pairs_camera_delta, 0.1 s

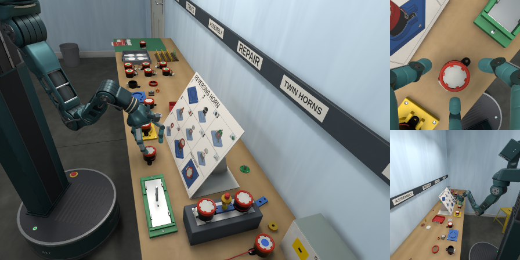R -175 54 919, 20 88 43, -90 34 -28, 74, tips 0 -45 152, 39 23 153, -39 22 152. Base. Camera 685, 8 -79 -60

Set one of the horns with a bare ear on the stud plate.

position x=+0 y=+0 z=+1 rotation rx=+0.1 ry=-1.0 rz=-0.8 thumb thumb_x=+0 thumb_y=+0 thumb_z=+0 index index_x=+0 index_y=+0 index_z=+0 middle middle_x=+0 middle_y=+0 middle_z=+0
